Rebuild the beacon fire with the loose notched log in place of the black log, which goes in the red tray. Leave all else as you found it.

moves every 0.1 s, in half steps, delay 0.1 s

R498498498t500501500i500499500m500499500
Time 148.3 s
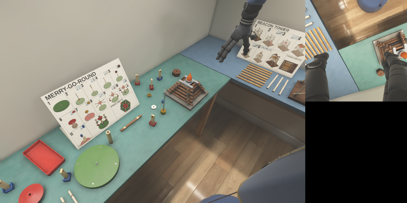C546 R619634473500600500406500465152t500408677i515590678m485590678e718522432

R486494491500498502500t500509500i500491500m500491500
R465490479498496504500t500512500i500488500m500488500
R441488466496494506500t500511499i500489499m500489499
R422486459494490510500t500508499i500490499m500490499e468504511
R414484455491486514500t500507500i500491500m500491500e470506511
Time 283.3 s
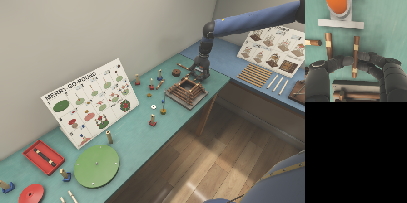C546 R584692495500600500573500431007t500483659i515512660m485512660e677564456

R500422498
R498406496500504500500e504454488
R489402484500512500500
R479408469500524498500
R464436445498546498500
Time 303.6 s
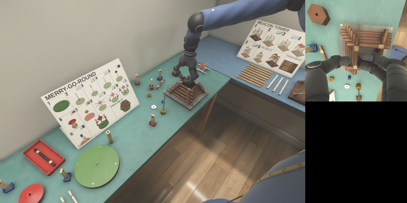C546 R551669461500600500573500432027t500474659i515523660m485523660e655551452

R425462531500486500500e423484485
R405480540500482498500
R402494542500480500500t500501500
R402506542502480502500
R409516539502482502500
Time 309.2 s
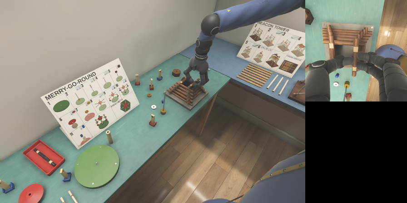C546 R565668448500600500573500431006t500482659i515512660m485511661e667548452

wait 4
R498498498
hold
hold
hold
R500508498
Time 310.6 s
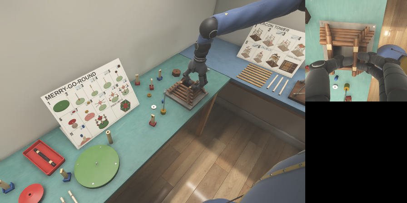C546 R564672449500600500573500431006t500482659i515512660m485511661e666551453

hold
R500498498
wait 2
R500500498t500503498i500498499m500496498
Rt500501500i500499500m500499500
Rt500498500i500502500m500502500
Rt500497500i500503500m500503500
Rt500495500i500505500m500505500
R500496496t500492500i500509500m500511500
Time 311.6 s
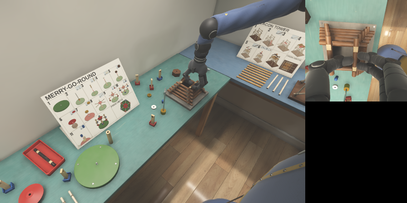C546 R564672449500600500573500431009t500481659i515513660m485513661e666551453

R500480496t500492500i500512500m500513499
R500460498t500495500
R500444498m500505500e508470490
R498444496
R498462496
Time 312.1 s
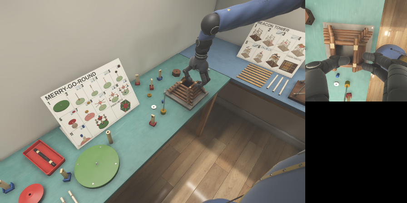C546 R564664449500600500573500431031t500472659i515526660m485526660e668545451

hold
hold
hold
hold
Rt500493507i500507507m500507507
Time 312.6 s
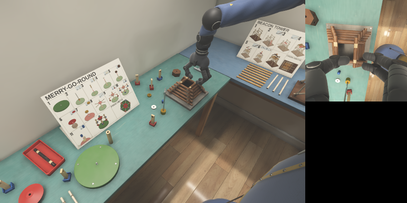C546 R564661449500600500573500431032t500472659i515526660m485526660e668544450

Rt500474517i500527517m500527517
Rt500456519i500550519m500549518
Rt500450511i500554510m500554510
Rt500466502m500537501
Rt500480497i500517497m500517497
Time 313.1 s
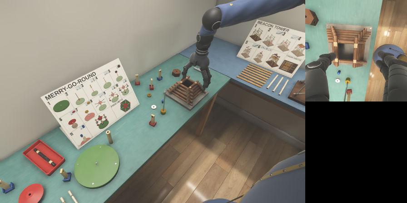C546 R564661449500600500573500431146t500417679i515585680m485586680e668544450

Rt500491497
hold
R500494500t500503499i500496500m500496500
R504480510t500512500i500488500m500488500e506476492
R511466526500506500500t500512500i500488500m500488500e511456484
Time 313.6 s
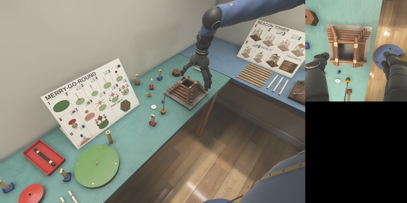C546 R564661449500600500573500431152t500412677i515587678m485587678e668544450

R524470553500522500500t500510500i500489500m500489500e526476489
R537486581500538500500t500507500i500489500m500489500e536506501
R542496598500550500500t500506500i500489500m500489500
R542498600502560500500t500505500i500489500m500489500
R542498598502568500500t500506500i500489500m500489500
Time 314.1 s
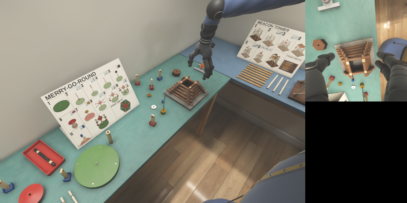C546 R574656472500600499542499409116t500428677i515566678m485566678e677542449

R542496596502572498500t500507500i500496500m500496500e520522507
R544496596502574498500t500508500i500496500m500496500e512520506
R542496596502574498500t500508500e508520506
R544498598502574500500t500502500i500495500m500494500e498504502
R544498600504572500500i500498500m500498500e490500502
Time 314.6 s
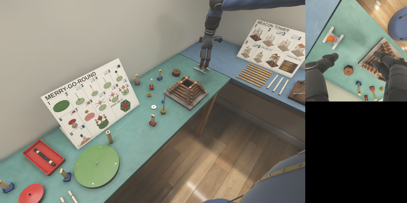C546 R585656496500600499481499402099t500438677i515560678m485560678e681546450

R542500598504564498500t500500499e486516507
R540512595502556498500t500511500i500493500m500493500e482530511
R531546573502542500500t500503500i500501500m500501500
R520578547504528500500
R509594522504514500500
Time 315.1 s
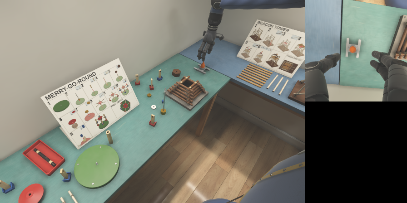C546 R596666522500600499433499426093t500441677i515557679m485556678e678554453

R502594504
R498574496502500500500
R498552494
R498526496
hold
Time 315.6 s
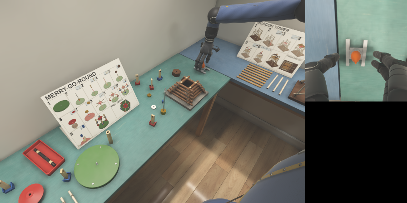C546 R597684523500600499431500428095t500440677i515558678m485558678e677563456

R500498496
hold
hold
hold
R500508496t500504500i500496500m500495500
R500520496
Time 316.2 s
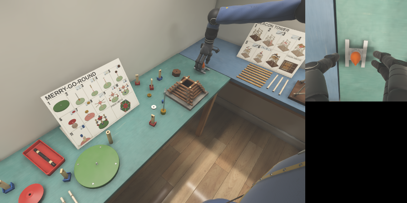C546 R597685522500600500431500428095t500440677i515558678m485558678e677565456

R500526496i500496500
R500520496t500502500i500496500m500495500
R500512496t500502500i500496500m500495500
Rt500502500i500496500m500495500
Rt500504500i500495500m500495500
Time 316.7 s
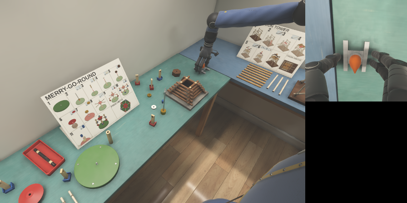C546 R597691522500600500431500427085t500444677i515553678m485551678e677568456

R500496498t500504500i500495500m500495500
Rt500504500i500495500m500495500
Rt500505500i500495500m500495500
Rt500505500i500495500m500495500
Rt500505500i500495500m500495500
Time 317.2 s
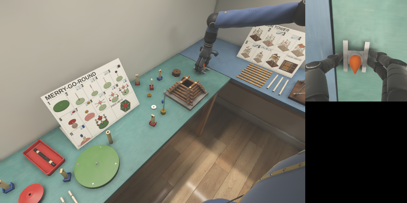C546 R597691522500600500431500428071t500450677i515545678m485544678e677568456

Rt500500499i500495500m500500499
Rt500502499i500499499m500498499
Rt500506499i500497499m500495499
Rt500511499i500494499m500493499
Rt500512499i500493499m500492499
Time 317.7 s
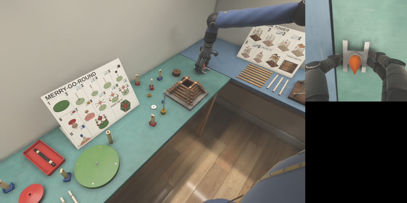C546 R597691522500600500431500427069t500451676i515543678m485543678e677568456

Ri500492499m500491499
hold
R500492498
R500470498
R500440496
R500412496
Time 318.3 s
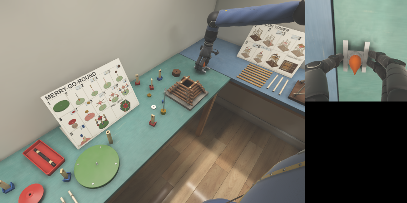C546 R597685522500600500431500428068t500452676i515543678m485543678e678565456

R498396494
R491394484e494452488
R481398469e492452488
R464428439e490462490
R451460416e484458489
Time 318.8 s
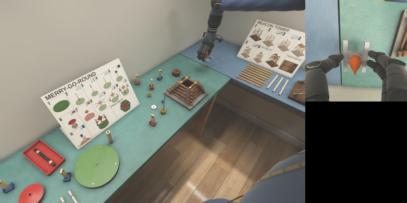C546 R593660515499600500431500428068t500452676i515543678m485543678e680552452

R446484402e482466491
R444492402e482486497
R444498398e480498501
R446500400498502500500e478498501
R444498400
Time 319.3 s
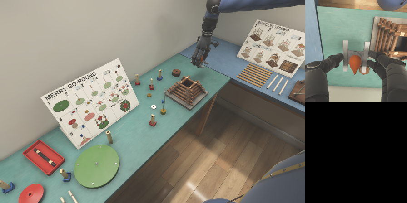C546 R579658492500600501431501428068t500452676i515543678m485543678e677546450

R444498400
R442498400
R444498402e458494500
R446498404e450468488
R451502412e452470488
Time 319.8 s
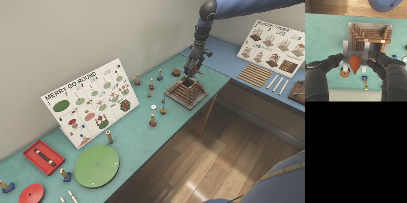C546 R562659463500600501430501428068t500452676i515543678m485543678e665541449

R468514439
R483524469
R494518488
hold
R500496496
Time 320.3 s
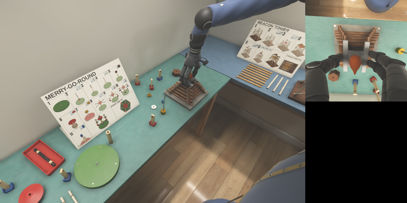C546 R557663455500600500430500428068t500452676i515543678m485543678e660541449

R500496496500502500500
hold
R498498498500500500500
hold
hold
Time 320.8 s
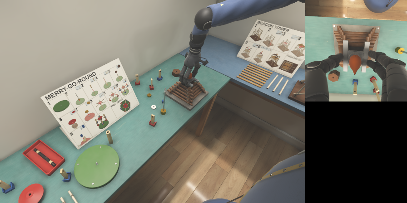C546 R557663455500600500430500429068t500452676i515543678m485543678e660542449

R502502496
R502508496500498500500
R500508496
R500504498
R500502498
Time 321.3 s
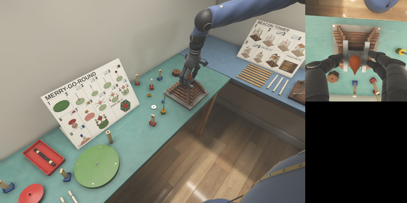C546 R557665455500600500431500428068t500452676i515543678m485543678e660543450

R500504496
hold
R500502498
hold
hold
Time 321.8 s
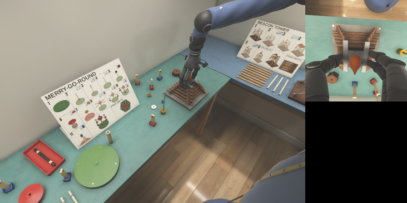C546 R557666454500600500431500428068t500452676i515543678m485543678e660544450

hold
Rt500505500i500496500m500496500
R500498498t500501500i500499500m500499500
Rt500499500i500502500m500501500
Rt500497500i500503500m500503500
Rt500496500i500504500m500504500
R498494496t500492500i500509500m500510500
R498472496t500485500i500516500m500517500
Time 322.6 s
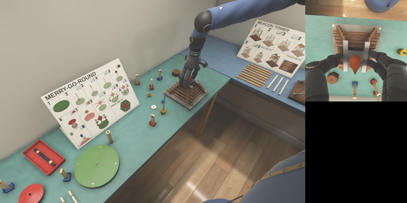C546 R558666455500600500431500428075t500448677i515547678m485546678e660544450

R500444496t500480500i500523500m500523500e506470488
R500416498t500486500e509454482
R500398496e511452480
R506390490e517450477
R515396481e525452477
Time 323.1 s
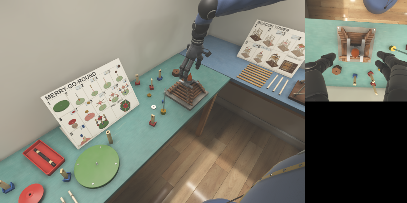C546 R558647454499600500431500428119t500429677i515570678m485570678e662534446

R533408469e537456479
R544426456e547464480
R542448458500500498500e541462476
R531466467e525458473
R515482479e511464478
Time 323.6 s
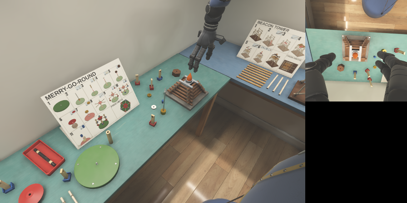C546 R567627446499600500431500428119t500429677i515571678m485570678e673522439

Re501478486
hold
hold
hold
hold
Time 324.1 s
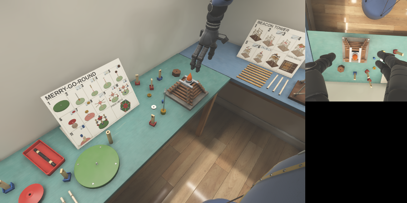C546 R568626444500600500431500428119t500429677i515571678m485570678e674516436

hold
hold
hold
hold
hold
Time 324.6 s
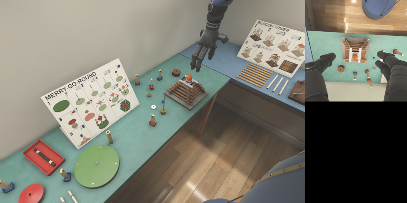C546 R568626444500600500431500428119t500429677i515571678m485570678e675516436

hold
hold
hold
hold
hold
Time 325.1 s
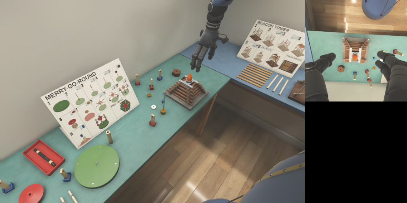C546 R568626444500600500431500428119t500429677i515571678m485570678e675516436

done
